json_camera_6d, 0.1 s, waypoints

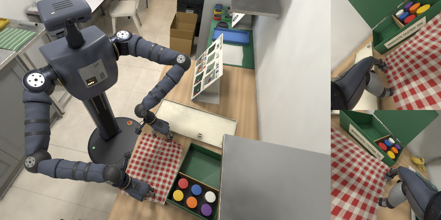R -106 383 894, 0 59 81, 96 23 -17, 60, tips 15 9 124, 24 85 125, 6 84 125, -10 40 66, -21 39 59. L -20 156 1061, 0 59 80, -95 -24 18, 60, tips 15 -9 124, 24 -84 126, 7 -84 125, -10 -40 66, -22 -39 59. Base. Camera 1002, 0 -59 -81
{"right": {"position": [-0.106, 0.383, 0.894], "rotation": [0.291, -0.772, 0.566, 0.957, 0.234, -0.173], "gripper": 0.060, "thumb": [0.015, 0.009, 0.124], "index": [0.024, 0.085, 0.125], "middle": [0.006, 0.084, 0.125], "ring": [-0.010, 0.040, 0.066], "little": [-0.021, 0.039, 0.059]}, "left": {"position": [-0.020, 0.156, 1.061], "rotation": [-0.297, 0.768, -0.567, -0.955, -0.238, 0.178], "gripper": 0.060, "thumb": [0.015, -0.009, 0.124], "index": [0.024, -0.084, 0.126], "middle": [0.007, -0.084, 0.125], "ring": [-0.010, -0.040, 0.066], "little": [-0.022, -0.039, 0.059]}, "base": [0.000, 0.000, 0.000]}

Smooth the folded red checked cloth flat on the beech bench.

{"right": {"position": [-0.106, 0.393, 0.906], "rotation": [0.298, -0.773, 0.561, 0.955, 0.237, -0.181], "gripper": 0.059, "thumb": [0.015, 0.009, 0.124], "index": [0.024, 0.085, 0.125], "middle": [0.006, 0.084, 0.125], "ring": [-0.010, 0.040, 0.066], "little": [-0.021, 0.039, 0.059]}, "left": {"position": [-0.020, 0.165, 1.074], "rotation": [-0.299, 0.769, -0.565, -0.954, -0.237, 0.183], "gripper": 0.060, "thumb": [0.015, -0.009, 0.124], "index": [0.024, -0.084, 0.126], "middle": [0.007, -0.084, 0.125], "ring": [-0.010, -0.040, 0.066], "little": [-0.021, -0.039, 0.059]}, "base": [0.000, 0.000, 0.000]}
